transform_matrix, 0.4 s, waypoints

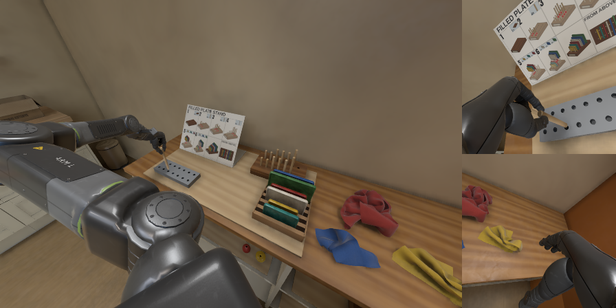R 501 -189 313, 0 0 -100, 100 0 0, 96, tips 15 -12 123, 21 106 124, 4 106 125, -13 107 122, -28 104 102. L 59 794 178, 4 4 -100, -71 -70 -6, 0, tips 15 -35 124, 16 -56 125, 7 -44 69, -10 -40 61, -21 -40 55. Base. Head 60 36. Camera 42 78 613, 40 70 -59, 86 -51 -1
right matrix: 0.000 1.000 -0.001 0.501 1.000 0.000 -0.001 -0.189 -0.001 -0.001 -1.000 0.313; gripper: 0.096; thumb: 0.015 -0.012 0.123; index: 0.021 0.106 0.124; middle: 0.004 0.106 0.125; ring: -0.013 0.107 0.122; little: -0.028 0.104 0.102
left matrix: 0.698 -0.715 0.041 0.059 -0.716 -0.697 0.040 0.794 0.000 -0.058 -0.998 0.178; gripper: 0.000; thumb: 0.015 -0.035 0.124; index: 0.016 -0.056 0.125; middle: 0.007 -0.044 0.069; ring: -0.010 -0.040 0.061; little: -0.021 -0.040 0.055
base: 0.000 0.000 0.000
head: 1.041 0.625

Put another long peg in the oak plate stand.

right matrix: 0.000 1.000 -0.002 0.501 1.000 0.000 -0.001 -0.189 -0.001 -0.002 -1.000 0.313
left matrix: 0.594 -0.803 0.047 0.139 -0.804 -0.593 0.034 0.737 0.001 -0.059 -0.998 0.207; thumb: 0.016 -0.049 0.119; index: 0.018 -0.043 0.120; middle: 0.007 -0.044 0.066; ring: -0.010 -0.041 0.057; little: -0.021 -0.040 0.052
